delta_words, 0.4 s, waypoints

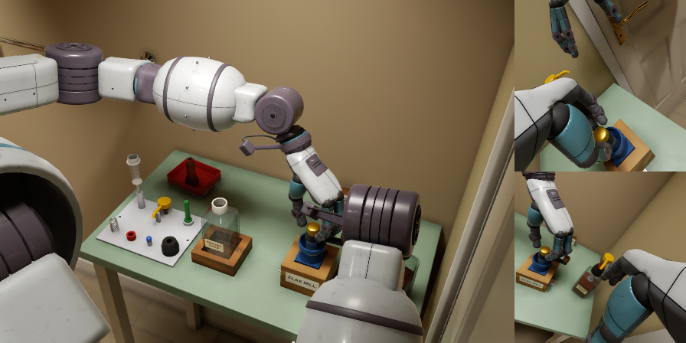R 202 663 571, 0 100 0, 57 0 82, 119, tips 21 -14 152, 30 130 154, 6 130 155. L 116 752 772, -1 100 0, -76 -1 65, 32, tips 22 -32 153, 34 -84 154, 9 -84 154. Camera 918, 0 62 78, 100 0 0

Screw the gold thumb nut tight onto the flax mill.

R right 1 L right 1 up 1 near 1 ccw 33 open 1t499501500i500499500m500499500
